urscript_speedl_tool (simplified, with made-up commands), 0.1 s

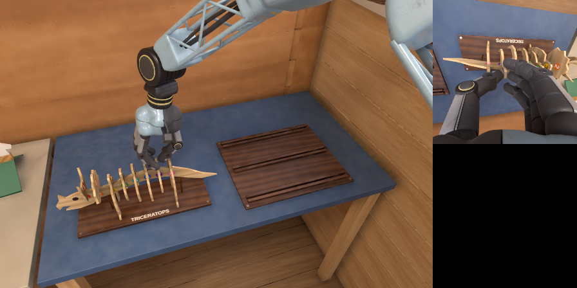R -170 591 589, -17 98 -6, -94 -18 -29, 8, tips 0 -16 176, 30 5 175, 0 15 178, -30 8 176. Camera 778, 0 68 73, 100 1 0

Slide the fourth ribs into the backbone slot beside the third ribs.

speedl(in_tool([-0.002, 0.031, -0.154, 0.00, 0.00, 0.00]), a=5)
rq_move(214)
set_thumb([0.000, -0.029, 0.002])
set_index([0.000, 0.045, 0.005])
set_middle([0.000, 0.024, 0.001])
set_ring([0.000, 0.042, 0.005])
